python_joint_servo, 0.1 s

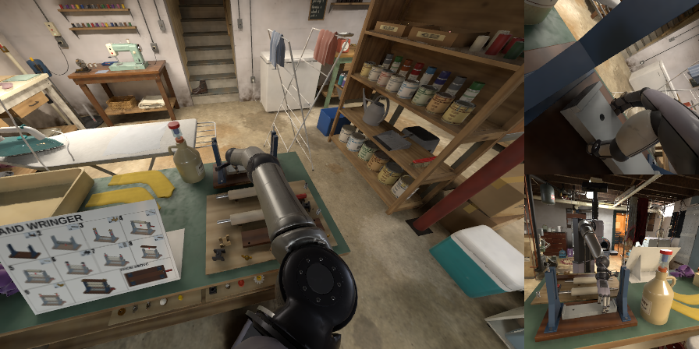R joints 91 44 27 39 100 26 -126, 583 -548 48, -4 -14 -99, 73 -68 7, 50, tips 13 8 105, 19 70 105, 6 70 106, -8 36 47. Torso joints 829. Base. Head -56 46. Camera 98 -71 684, 39 -58 -72, -83 -56 0
arm.servo_j([1.587, 0.774, 0.469, 0.681, 1.753, 0.446, -2.208])
arm.gripper.move(0.050)
arm.move_thumb(0.013, 0.008, 0.105)
arm.move_index(0.019, 0.070, 0.105)
arm.move_middle(0.006, 0.070, 0.106)
arm.move_ring(-0.008, 0.036, 0.047)
torso.move(0.829)
base.move(0.000, 0.000, 0.000)
head.move(-0.973, 0.797)

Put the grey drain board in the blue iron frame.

arm.servo_j([1.588, 0.773, 0.466, 0.683, 1.751, 0.450, -2.207])
arm.gripper.move(0.035)
arm.move_thumb(0.015, 0.051, 0.091)
arm.move_index(0.017, 0.047, 0.101)
arm.move_middle(0.005, 0.049, 0.099)
